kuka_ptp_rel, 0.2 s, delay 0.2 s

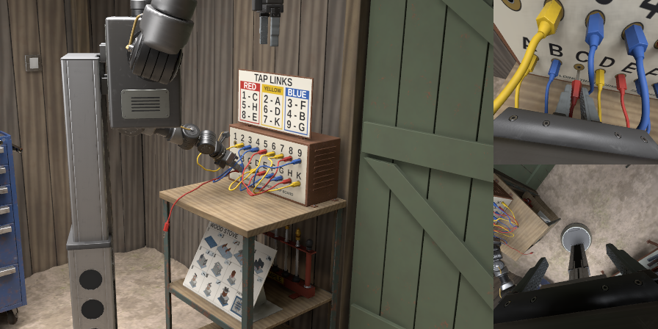R joints 161 9 -124 113 -40 57 -161, 378 -78 1444, 0 0 -100, 0 -100 0, 110. L joints -19 41 7 88 -5 -31 -126, 434 635 893, 67 37 -64, 48 -88 0, 17. Torso joints 929. Base. Camera 12 -1576 1510, 20 95 -26, 98 -20 2

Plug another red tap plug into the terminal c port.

R: PTP_REL {A1 -0.07, A2 -0.07, A3 -0.07, A4 -0.12, A5 -0.01, A6 0.02, A7 -0.09}
L: PTP_REL {A1 2.82, A2 0.32, A3 -0.98, A4 -2.72, A5 -0.50, A6 0.42, A7 -0.22}
L: GRIP(0.1)
